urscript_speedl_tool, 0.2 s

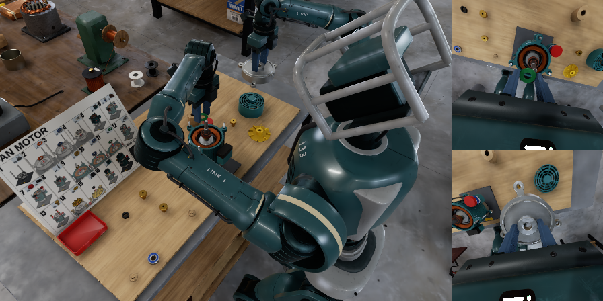R 127 649 938, -1 100 1, 59 0 81, 40. L -54 680 723, -1 100 1, 57 0 82, 33. Base. Camera 979, 2 76 65, 100 -3 0

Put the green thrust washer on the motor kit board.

speedl(in_tool([0.000, 0.000, 0.000, 0.00, 0.00, 0.00]), a=5) # right
rq_move(255) # right
speedl(in_tool([0.009, -0.228, -0.007, 0.00, -0.03, -0.21]), a=5) # left
rq_move(200) # left
set_base([0.000, 0.000, 0.00])
